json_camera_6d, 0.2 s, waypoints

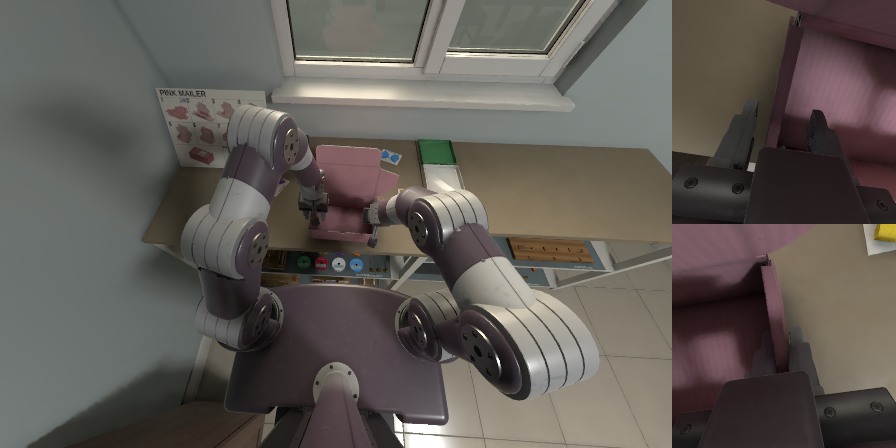R 143 -23 831, 8 2 100, 100 5 -8, 13. L -76 -31 821, -3 43 90, 100 8 0, 50. Base. Camera 753, 0 -49 -87
{"right": {"position": [0.143, -0.023, 0.831], "rotation": [0.052, -0.998, 0.017, 0.996, 0.051, -0.079], "gripper": 0.013}, "left": {"position": [-0.076, -0.031, 0.821], "rotation": [0.074, -0.900, 0.430, 0.997, 0.081, -0.003], "gripper": 0.050}, "base": [0.000, 0.000, 0.000]}

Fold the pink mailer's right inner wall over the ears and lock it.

{"right": {"position": [0.144, -0.019, 0.838], "rotation": [0.040, -0.999, 0.016, 0.994, 0.038, -0.102], "gripper": 0.012}, "left": {"position": [-0.076, -0.031, 0.821], "rotation": [0.074, -0.900, 0.430, 0.997, 0.081, -0.003], "gripper": 0.050}, "base": [0.000, 0.000, 0.000]}
